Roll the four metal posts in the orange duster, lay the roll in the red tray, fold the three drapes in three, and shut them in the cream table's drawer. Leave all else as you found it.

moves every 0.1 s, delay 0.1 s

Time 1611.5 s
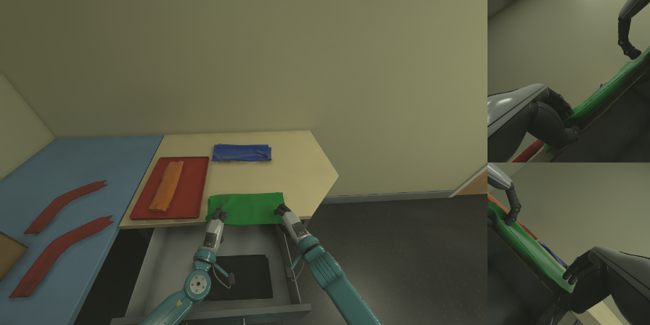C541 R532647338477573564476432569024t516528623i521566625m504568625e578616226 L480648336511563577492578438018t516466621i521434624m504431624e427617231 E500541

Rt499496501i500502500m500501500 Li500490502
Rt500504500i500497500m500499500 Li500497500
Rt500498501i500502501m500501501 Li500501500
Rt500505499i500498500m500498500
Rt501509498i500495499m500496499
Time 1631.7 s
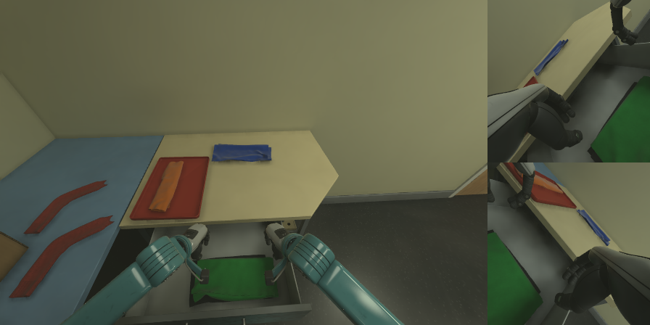C541 R523642312499600504474496596027t515526624i521568625m504568625e583613241 L467642312500600504484504401026t515473624i521433625m504433625e409610240 E500541

R504480522504502501500 L505479523505500499500e504498520
R504484525503502501500 L505484525504500499500
R503490528503502501500 L504491528503500500500
R503495531503502501500 L503495531502500500500
R503499532 L503499532502500499500
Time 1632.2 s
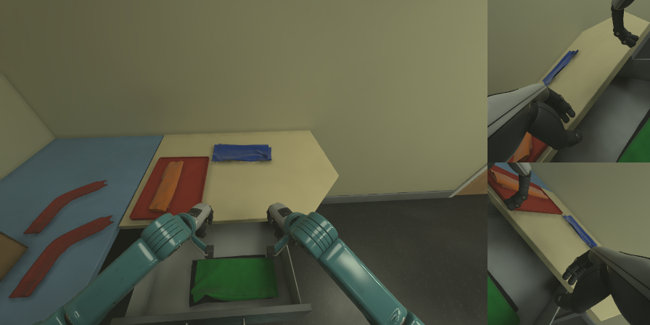C541 R524633326497599511477489597027t515526624i521568625m504568625e581612250 L470633325501599511484511402026t515473624i521433625m504433625e413609250 E500541

R503501533502501500500 L503501533502500499500
R503502533502501500500 L503502534
R503502533502501500500 L503502533502500500500
R503502533502501501500 L503502533
R503502533502501501500 L502501533502500500500
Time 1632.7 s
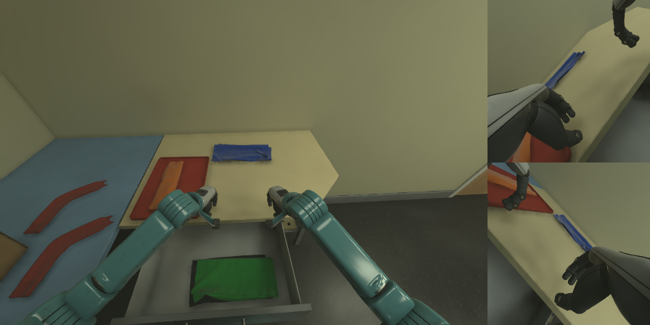C541 R526634345497599514479486597027t515526624i521568625m504568625e577609261 L471634345502599513484513402026t515473624i521433625m504433625e419606261 E500541

R503502533502501500500 L503501533502500499500
R503502533502501500500 L503502533502500499500
R502501529502501501500 L503502529502500500500
R502501525 L502501524502500500500
R502501518501501500500 L501501517
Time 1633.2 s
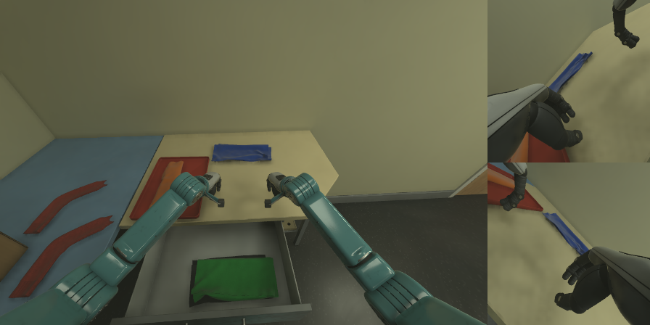C541 R527635362497599516481484597027t515526624i521568625m504568625e573604270 L472635361502599516484516403026t515473624i521433625m504433625e425602271 E500541

R501500511 L501500511
L500500505
hold
R500500500 L500500500
hold
